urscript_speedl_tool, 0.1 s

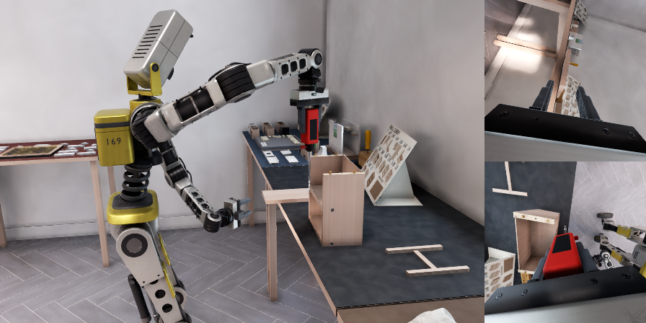R 200 243 1312, 1 100 1, -91 1 -42, 42. L 3 624 1657, 65 0 76, 0 -100 0, 44. Base. Camera 1432, -1 25 97, 100 3 0

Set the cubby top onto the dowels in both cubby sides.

speedl(in_tool([-0.005, -0.002, -0.004, 0.00, 0.00, 0.00]), a=5) # right
rq_move(181) # right
speedl(in_tool([0.000, 0.000, 0.000, 0.00, 0.00, 0.00]), a=5) # left
rq_move(153) # left
set_base([0.008, 0.001, 0.02])
